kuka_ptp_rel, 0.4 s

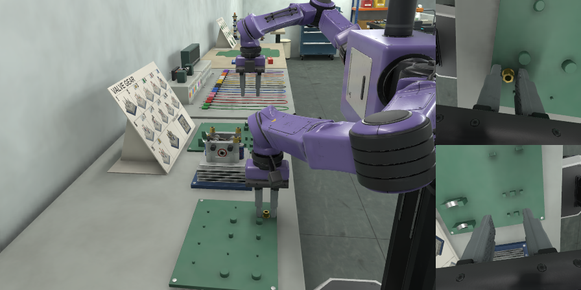R joints 150 65 38 124 -39 -100 -10, 406 -277 174, 0 -1 -100, -100 4 0, 40. L joints 92 67 72 134 -73 -93 5, 357 209 18, 0 0 -100, 100 -2 0, 22. Torso joints 700. Base. Camera 379 941 496, 11 -91 -39, -99 -11 -3

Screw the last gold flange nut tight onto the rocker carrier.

L: PTP_REL {A1 -0.03, A2 0.16, A3 -0.05, A4 0.16, A5 -0.08, A6 0.02, A7 0.03}
L: GRIP(7.4)
